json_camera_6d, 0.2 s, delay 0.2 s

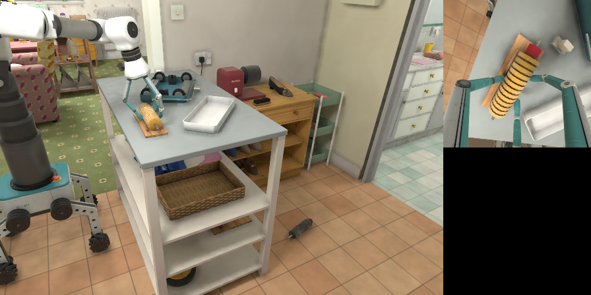R -251 -122 1085, 17 81 55, 89 -37 27, 65, tips 0 -39 199, 34 20 199, -34 20 199. Base. Camera 1245, 2 -87 -49
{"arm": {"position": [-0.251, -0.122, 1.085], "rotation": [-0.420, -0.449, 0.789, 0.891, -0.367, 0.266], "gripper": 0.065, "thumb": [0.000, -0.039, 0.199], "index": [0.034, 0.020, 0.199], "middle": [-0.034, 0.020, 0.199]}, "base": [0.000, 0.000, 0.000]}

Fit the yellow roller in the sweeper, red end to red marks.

{"arm": {"position": [-0.251, -0.122, 1.085], "rotation": [-0.420, -0.449, 0.789, 0.891, -0.367, 0.266], "gripper": 0.050, "thumb": [0.000, -0.033, 0.198], "index": [0.025, 0.014, 0.197], "middle": [-0.018, 0.010, 0.198]}, "base": [0.000, 0.000, 0.000]}
